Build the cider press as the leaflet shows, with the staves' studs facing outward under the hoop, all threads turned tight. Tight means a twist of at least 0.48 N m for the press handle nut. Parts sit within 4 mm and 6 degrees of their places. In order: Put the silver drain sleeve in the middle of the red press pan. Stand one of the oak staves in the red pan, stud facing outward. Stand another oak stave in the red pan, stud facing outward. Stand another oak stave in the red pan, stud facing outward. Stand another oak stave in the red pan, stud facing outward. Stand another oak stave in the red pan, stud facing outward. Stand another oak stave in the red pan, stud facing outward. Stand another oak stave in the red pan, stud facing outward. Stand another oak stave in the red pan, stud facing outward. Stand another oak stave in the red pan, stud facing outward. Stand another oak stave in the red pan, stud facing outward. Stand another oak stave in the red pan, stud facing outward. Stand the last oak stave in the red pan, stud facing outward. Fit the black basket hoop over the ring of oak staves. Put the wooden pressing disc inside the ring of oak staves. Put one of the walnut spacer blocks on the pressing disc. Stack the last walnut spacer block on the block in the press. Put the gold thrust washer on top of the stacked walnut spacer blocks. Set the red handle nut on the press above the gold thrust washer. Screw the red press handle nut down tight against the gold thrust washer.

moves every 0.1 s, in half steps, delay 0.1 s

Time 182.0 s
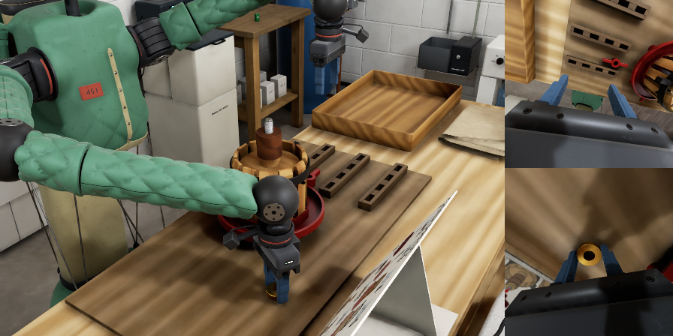C530 R506689459500600500459500591043e381612478 L544632587500600500446500416074e535576714

R498496499500500500490
R498490501500500500490
R497472503
R496446507
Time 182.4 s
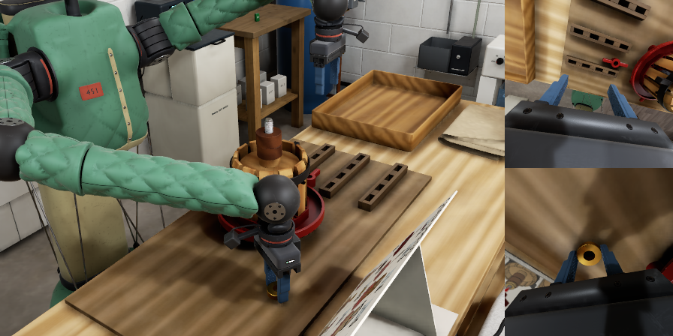C530 R506687459500600500459500591043e381611478 L544632587500600500446500416074e535576714

R495412524
R495390544
R496382563e506446514
R496382578
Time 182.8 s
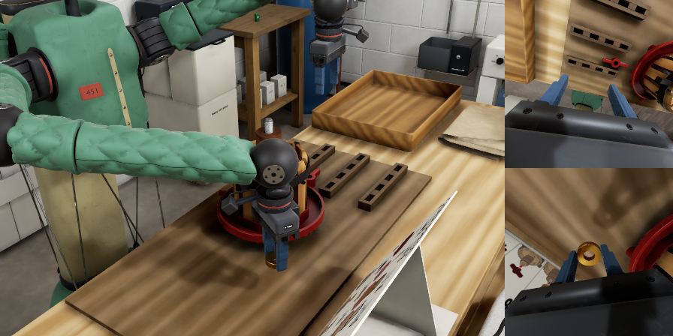C530 R506667467500600500459500591043e378600479 L544632587500600500446500416074e535576714

R496386580
R495386582
R495386582
R495384582e518446526
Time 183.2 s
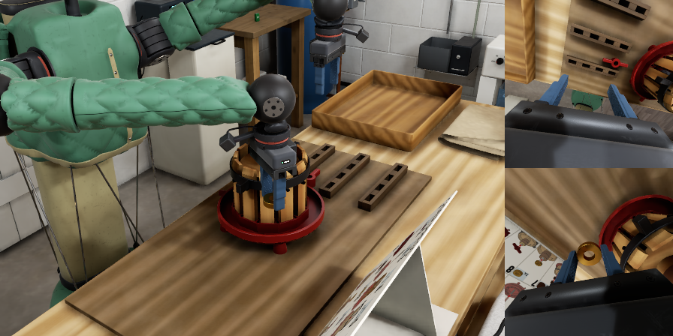C530 R505643484500600500459500591043e377588482 L544632587500600500446500416074e535576714

R495384582
R493386581
R493390588
R495408590
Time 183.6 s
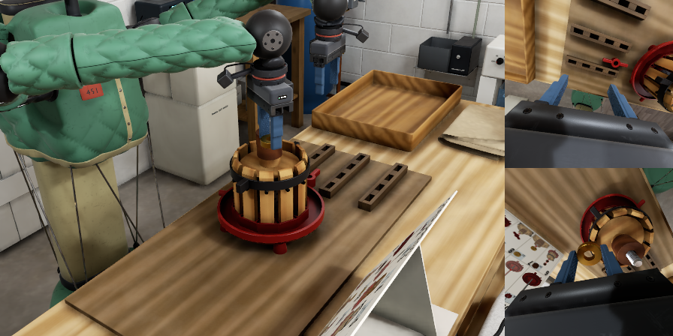C530 R505620502500600500459500591043e379575487 L544632587500600500446500416074e535576714

R495438588
R494472579e525482520
R495510555
R496534530
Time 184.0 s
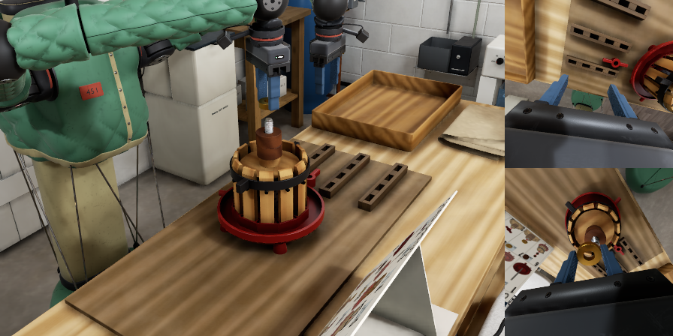C530 R505612517500600500459500591043e380570491 L544632587500600500446500416074e535576714

R495538511
R495524503
R496508501
hold
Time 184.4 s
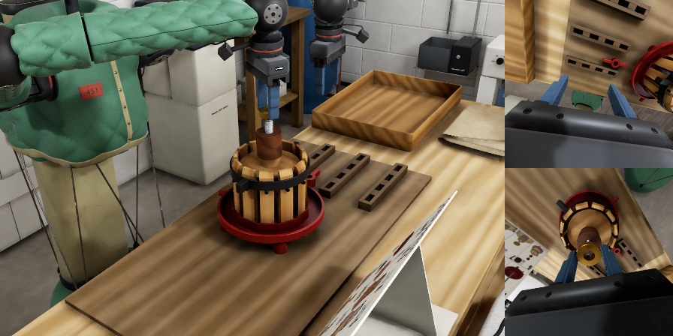C530 R504619520500600500459500591043e381572490 L544632586500600500446500416074e535576713

hold
hold
hold
R495502496
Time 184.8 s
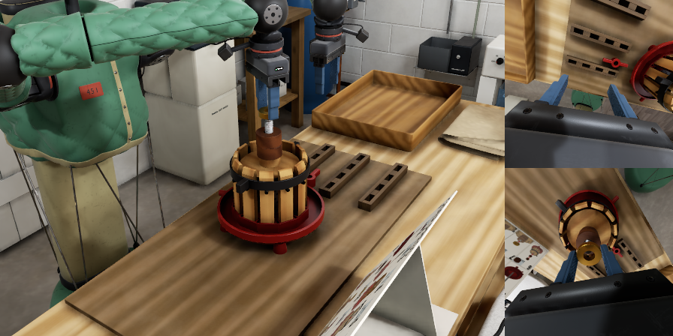C530 R505619520500600500459500591043e381572490 L544632587500600500446500416074e535576714

R495506496
R494508498
R496506501
R496506501
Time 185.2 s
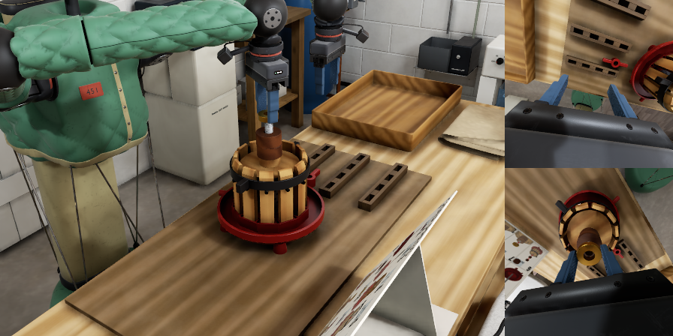C530 R504621519500600500459500591043e381573489 L544632587500600500446500416074e535576714

R498508501
R498508499
R496508499
R496506501
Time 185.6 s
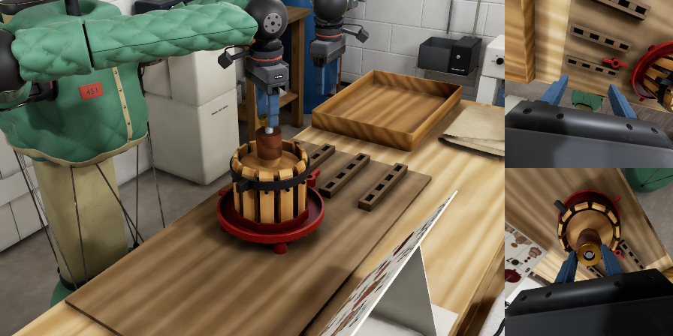C530 R504623519500600500459500591043e381574489 L544632587500600500446500416074e535576714

R496506501
R496506501
R496508501
R498508501
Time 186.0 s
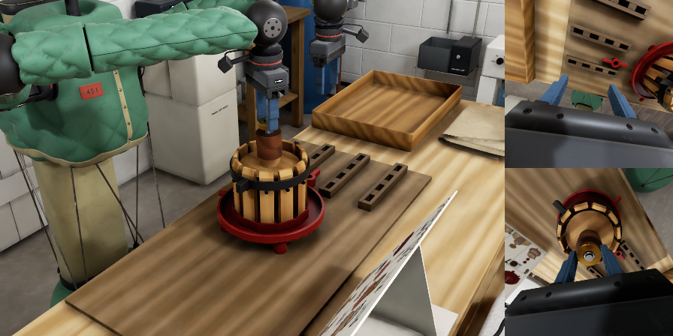C530 R504626520500600500459500591043e381575488 L544632587500600500446500416074e535576714

R498506501
R496506499
R496506499
hold
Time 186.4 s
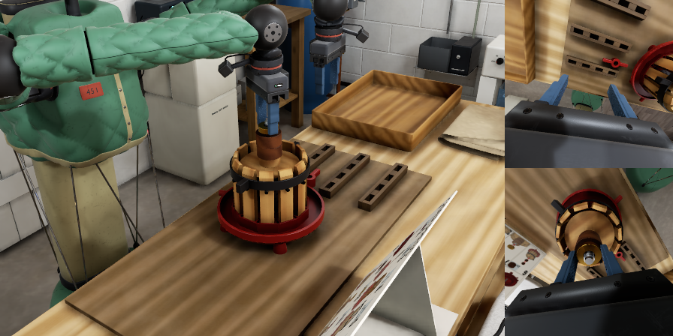C530 R504628519500600500459500591043e381577488 L544632587500600500446500416074e535576714

hold
hold
R498496501500500500519
hold
hold
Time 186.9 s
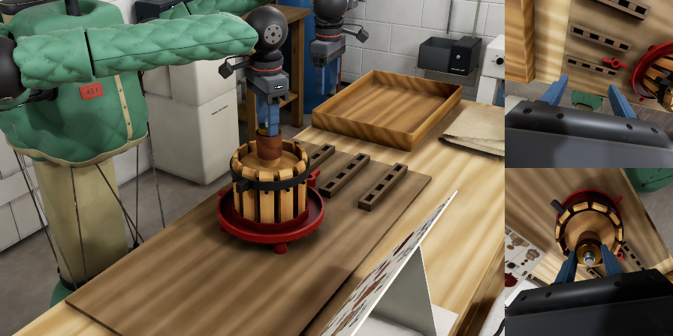C530 R504628520500600500459500591043e381577488 L544632587500600500446500416074e535576714

hold
R496498499
hold
R496492499 L496498499500498500460
R496476501 L495504496500492500460
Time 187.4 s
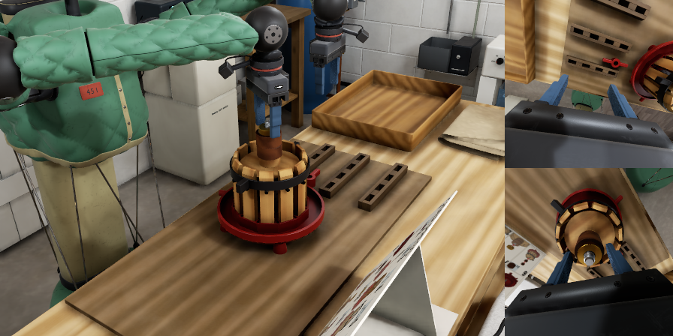C530 R504628519500600500459500591062e381577488 L544632587500600500446500416074e535576714

R492456498e507486510 L492512491501482498460
R484434489 L489520487501470498473
R474430474 L488526484500460500500
R456450452 L487534480500450500500e505500462
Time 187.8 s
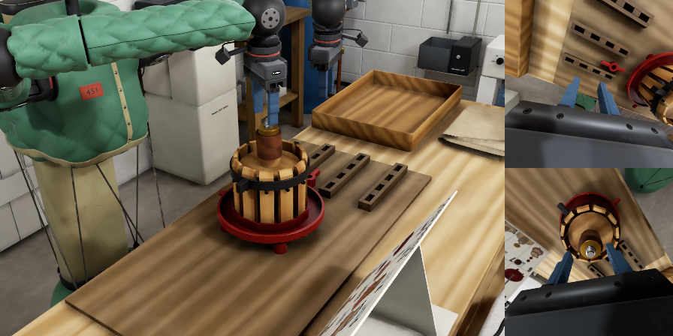C530 R503619518500600500459500591062e379573489 L543636585500600500461500408034e535576712

R438484432 L486538477500446500500e503496459
R423510413 L484542475500440500500e504498457
R416526407 L484540475500440500500
R413532404e423536463 L486542475500440500500
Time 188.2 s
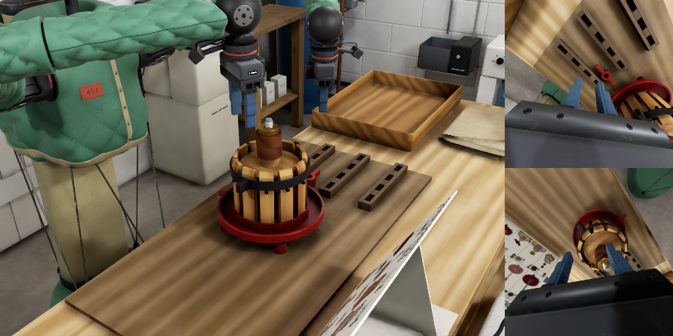C530 R490617503500600500459500591062e367573484 L540645580500600500500500400026e535575706

R413532404e422536467 L488544478500440500500
R413530406e425538470 L486544477499440498500
R416532409e431542474 L486544477499440498500
R416532407e431538478 L486544477500440500500
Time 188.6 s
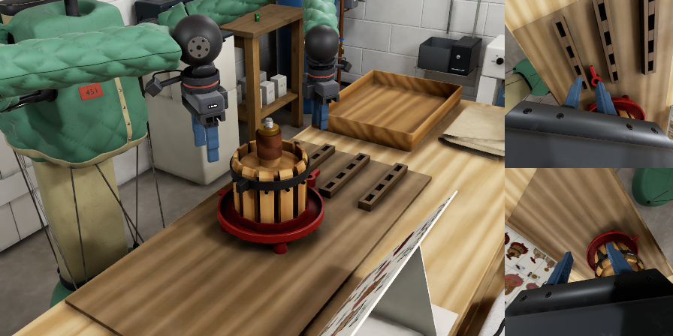C530 R470625480500600500459500591062e343582476 L538656574500600500548500412026e536574698

R421530413e440536483 L488548478500444500500
R434524427e451530488 L491554481498450499500
R448518443 L492560485498458499500
R466510465 L494558492500470500500
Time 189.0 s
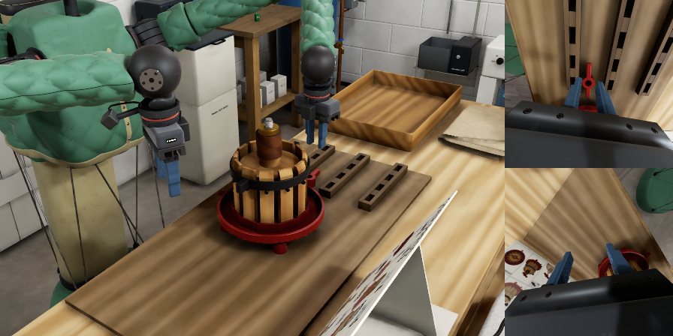C530 R457631465500600500459500591062e331586473 L536666570500600500574500433026e536574693

R480504482 L495556496500482500500
R493500496 L498548499500490500500e508522471
L498540501498494499500e506518473
R499496502 L500526500
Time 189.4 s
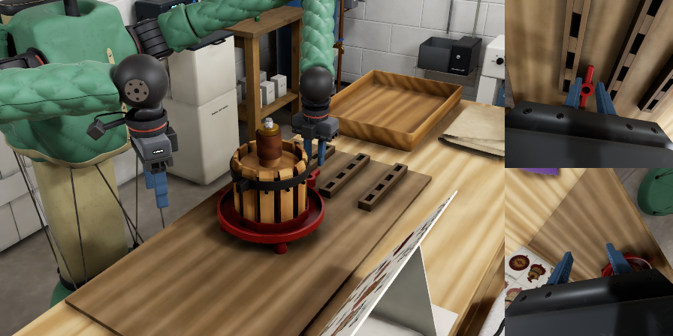C530 R453632461500600500459500591062e327588473 L535678568500600501582501443026e537578688

L499516502500498500500
L499506502
hold
hold
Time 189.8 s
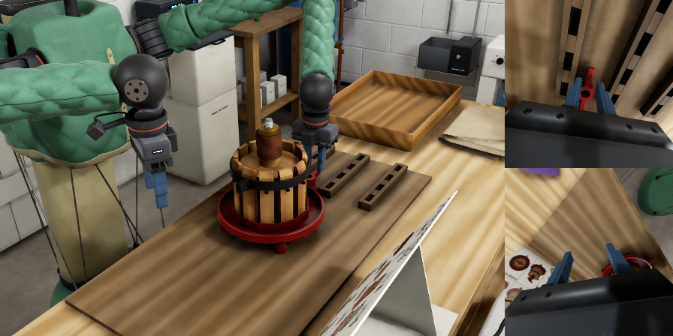C530 R453632461500600500459500591062e327588473 L535681568500600501583500444026e538579687

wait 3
R501496504 L501498504
R500496506 L502498507
R500496506
hold
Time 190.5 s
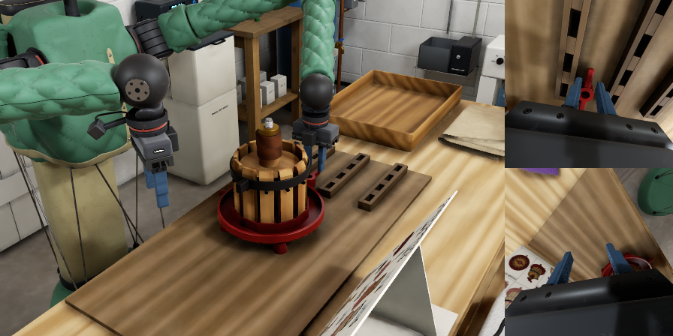C530 R453632461500600500459500591062e327588473 L535681569500600501583500444026e538579687

hold
hold
L499504502
L499512504
L499520504
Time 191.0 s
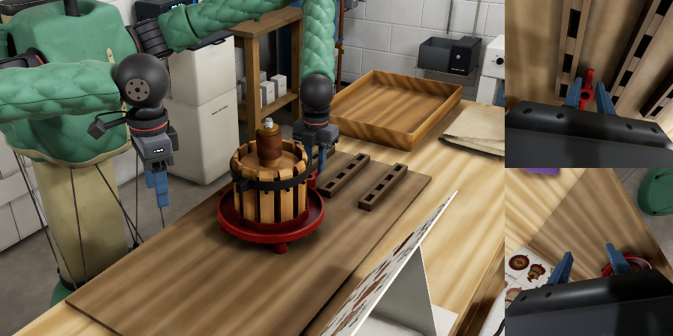C530 R453632462500600500459500591062e327588473 L535683569500600501583500444026e538580687

L499522504
L499520502
L499514502498500499474e510530488
L499508502
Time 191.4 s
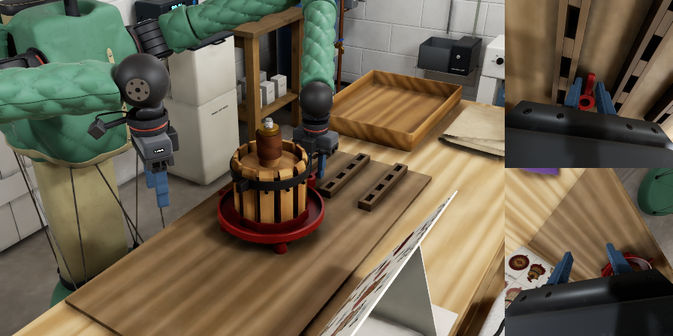C530 R453632462500600500459500591062e327588473 L535687569500600501583500444026e539582686

L499502504
hold
hold
hold
L499492502
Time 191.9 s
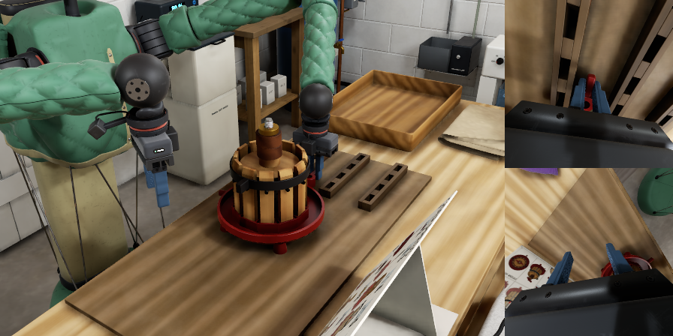C530 R453632462500600500459500591062e327588473 L535688569500600500583500444014e540584687

L499476502
L498452499
L495416496
L493382494e486462498
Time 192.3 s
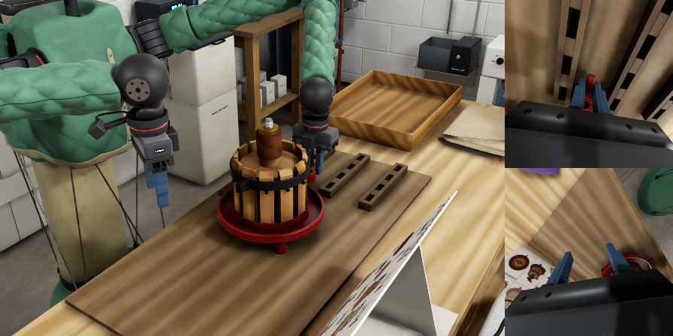C530 R453632462500600500459500591062e327588473 L535682569500600500583500444014e539583688

L492364491e481452494
L489362487e481452488
L487364482e481456480
L481364472e478454469
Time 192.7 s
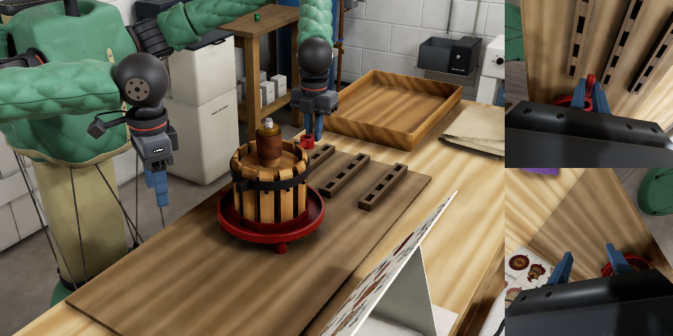C530 R453632462500600500459500591062e327588473 L533650565500600500583500444014e534569690

L472380454e476458447
L459386434e474458424
L451396423e472460411
L448400420e466462407
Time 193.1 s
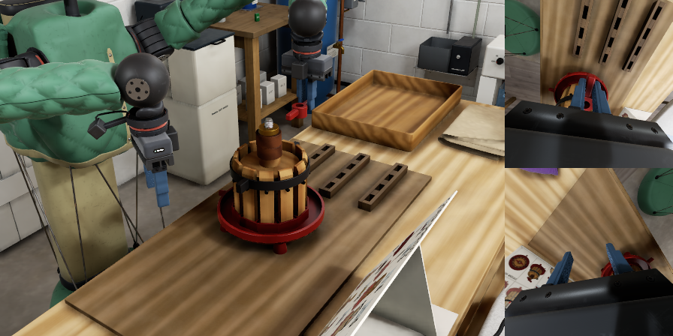C530 R453632462500600500459500591062e327588473 L527630555500600500583500444014e529561683

L443410415e464468400
L441420410e463474391
L446444414e466486394
L454472428e472500409
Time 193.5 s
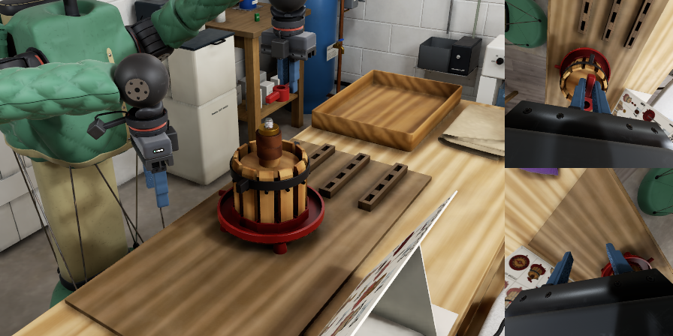C530 R453632461500600500459500591062e327588473 L515612536500600501583500444014e521552666

L470508454e486514432
L484532477e499522454
L493538494e508526467
L498524501e507522475
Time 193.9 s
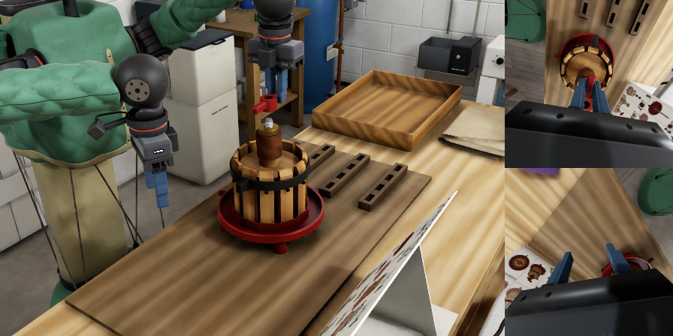C530 R453632461500600500459500591062e327588473 L509616527500600501583500444014e517552654

L499508502e504516480
hold
hold
hold
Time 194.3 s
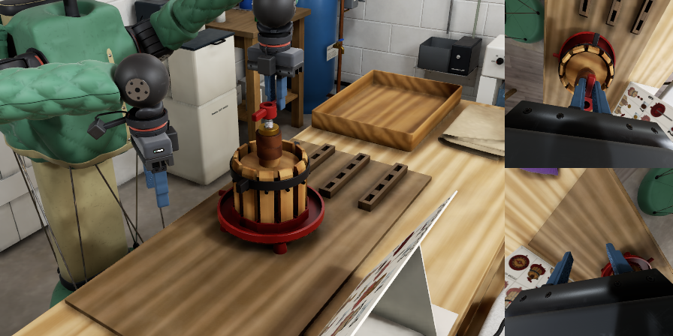C530 R453632462500600500459500591062e327588473 L509618526500600500583500444014e518553653

hold
hold
L501496504
L500496506
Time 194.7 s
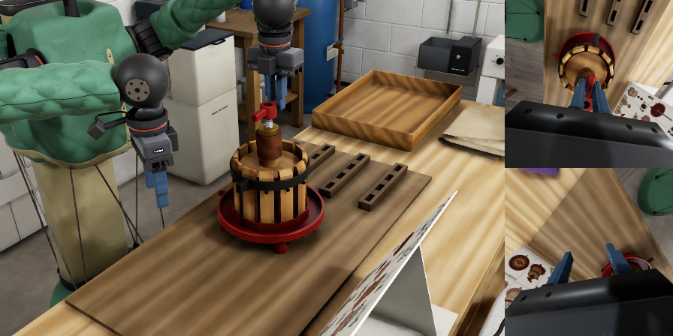C530 R453632462500600500459500591062e327588473 L509618526500600500583500444014e518553653

hold
hold
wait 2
L501500502
L501504504
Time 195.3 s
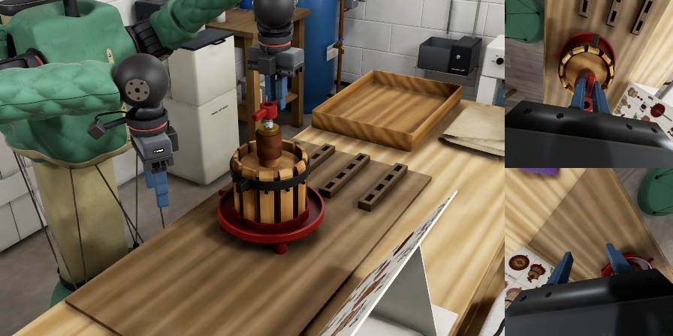C530 R453632461500600500459500591062e327588473 L509618527500600500583500444014e518553654

L499506504
L499504504
L499504504
L499502504
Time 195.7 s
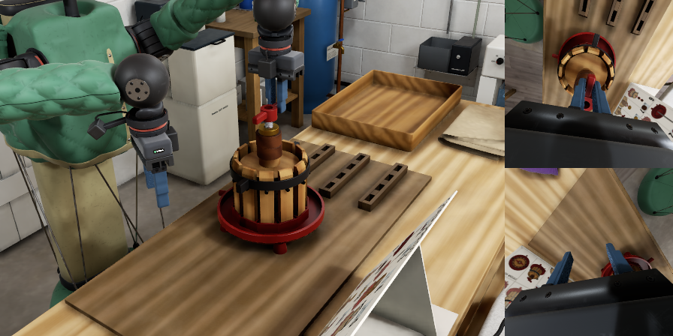C530 R453632462500600500459500591062e327588473 L509621527500600500583500444014e519554654

hold
L499498502
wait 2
L504498499499520502500
L507496496499540502500
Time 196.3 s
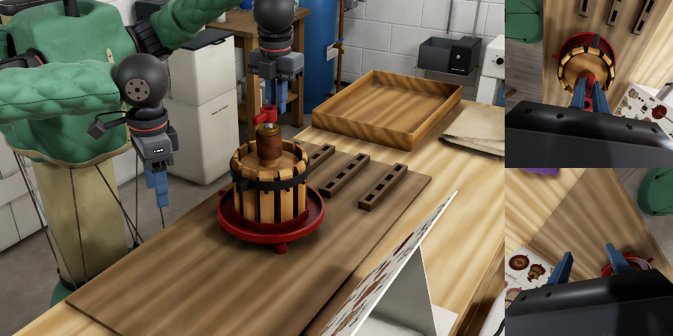C530 R453632462500600500459500591062e327588473 L509621527500600500582500443014e519554653

L511496491500556500500e512532472
L512494489500566500500e511532470
L510492486500572500500e510538465
L508492486500570500500e508538465
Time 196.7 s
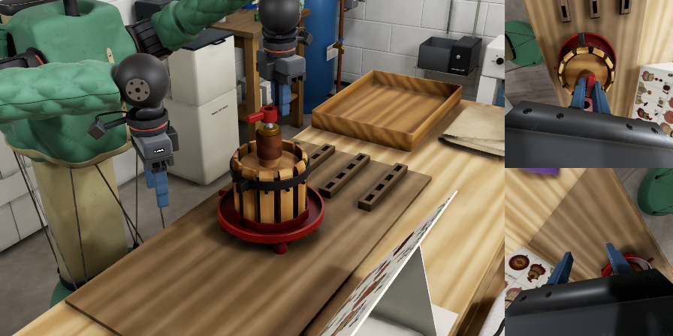C530 R453632461500600500459500591062e327588473 L512621524500600500551500414014e521558652

L504490487500562500500e506534466
L503490490498550501500e505528468
L500490494498528501500
L500490500500512500500
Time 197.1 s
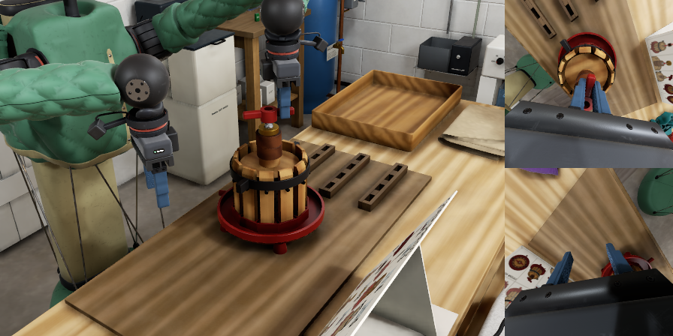C530 R453632461500600500459500591062e327588473 L513621521500600500512500401014e523563649

L499490502500502500500
hold
L499496504
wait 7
L499496504500500500540
L499498504500500500540
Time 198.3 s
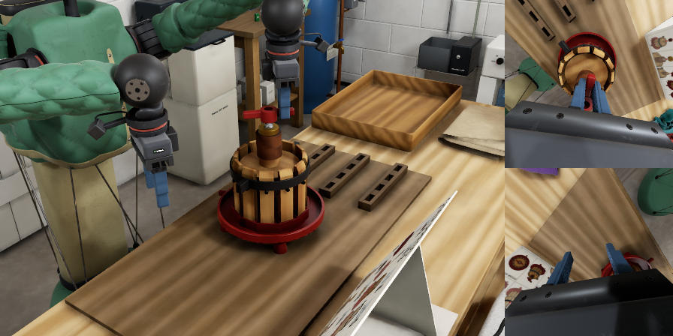C530 R453632462500600500459500591062e327588473 L513621521500600500510500401014e523564648

L499498504500500500540
L501498504500500500540
L501496504500500500540
L501498502500500500540
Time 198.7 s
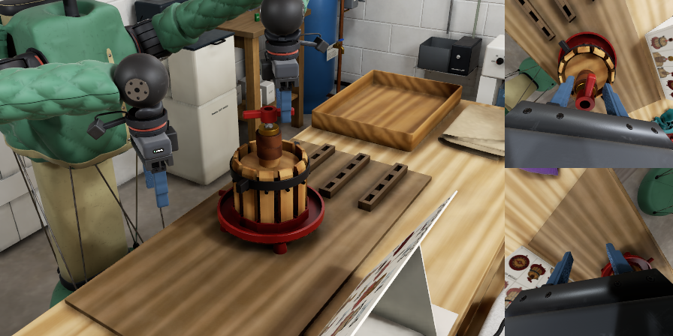C530 R453632462500600500459500591062e327588473 L513621521500600500510500401057e523564648

L499498502500500500540
L499498504500500500521
hold
L490494507
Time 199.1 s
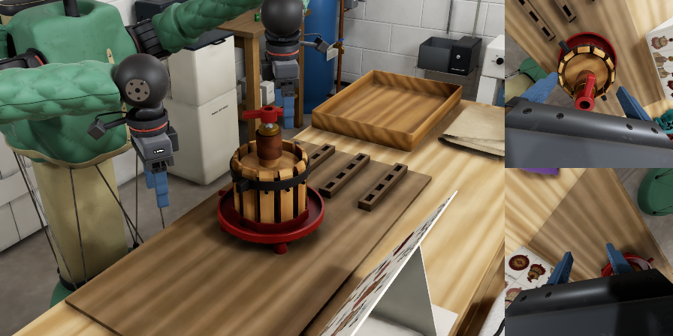C530 R453632461500600500459500591062e327588473 L513621521500600501510501401110e523564648

L474494509
L463496512
L458498515
L458498515
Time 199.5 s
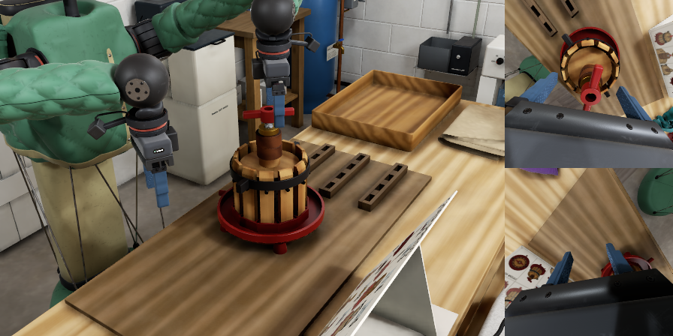C530 R453632462500600500459500591062e327588473 L506621523500600500510500401110e523563649

L454498514e493498488
L447498526500498500500e496494499
L441498547e502492515
L458498573499498502500e513496541
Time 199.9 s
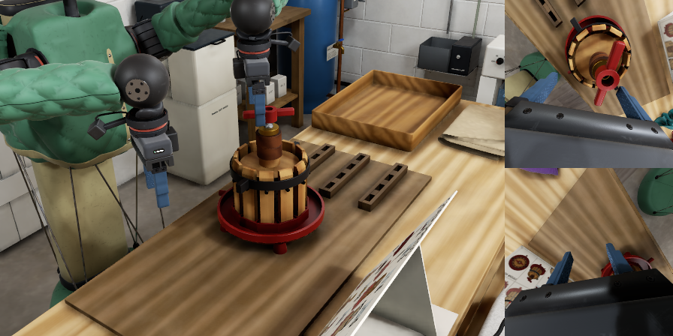C530 R453632461500600500459500591062e327588473 L495621528501600500511500401110e522560653

L488498592499498502500e521504564
L531496588e526514568
L568498568500498500500e528524556
L588498526502496501500e520528516
